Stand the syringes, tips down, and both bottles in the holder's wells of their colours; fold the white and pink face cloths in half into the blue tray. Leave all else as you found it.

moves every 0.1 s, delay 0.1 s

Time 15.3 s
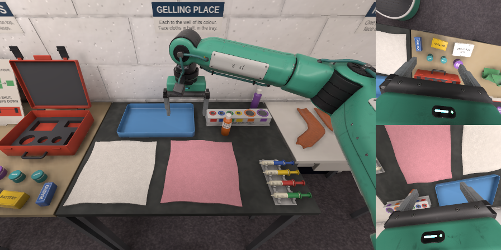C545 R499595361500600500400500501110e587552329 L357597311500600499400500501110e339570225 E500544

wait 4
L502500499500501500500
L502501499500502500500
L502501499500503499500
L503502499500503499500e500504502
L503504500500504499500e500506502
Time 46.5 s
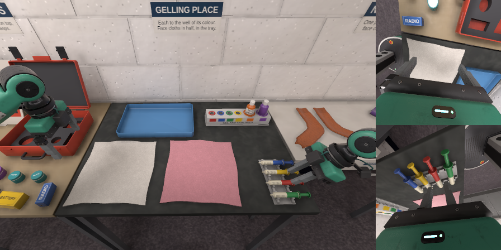C545 R587631319452587506487499401030e662563239 L403609340500600500501500600110e347582271 E500544

R502503481501492501500
R501501491
hold
hold
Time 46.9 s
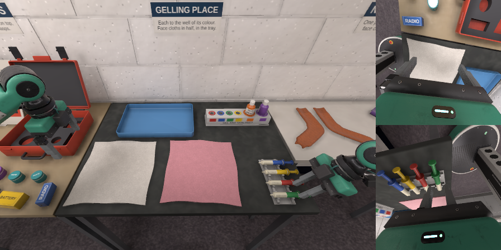C545 R588633311450587501499500400030e662560234 L403609340500600500501500600110e347582271 E500544

hold
hold
R498503499
R495508500
R492513500
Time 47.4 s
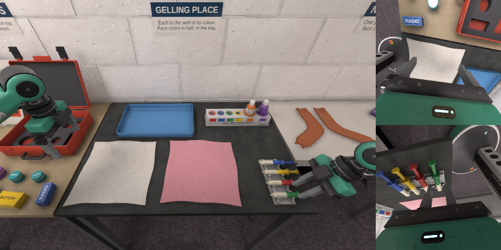C545 R587634311450587501499500400030e662560234 L403609340500600500501500600110e347582271 E500544

R490516500
R491515500
R493513499
R495509499500500500500
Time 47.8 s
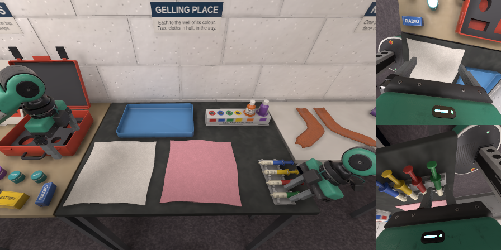C545 R584641311450587500499500400030e662563238 L403609340500600500501500600110e347582271 E500544

R496505499
hold
hold
R500499499500500500495
hold
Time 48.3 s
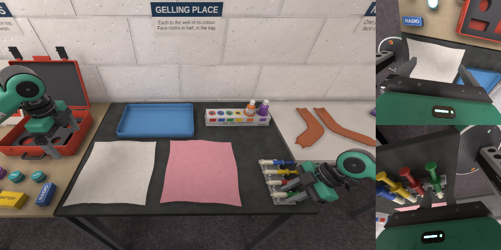C545 R582643311450587500499500400030e662565240 L403609340500600500501500600110e347582271 E500544

hold
R500499500500500500495
hold
R500500499500500500495
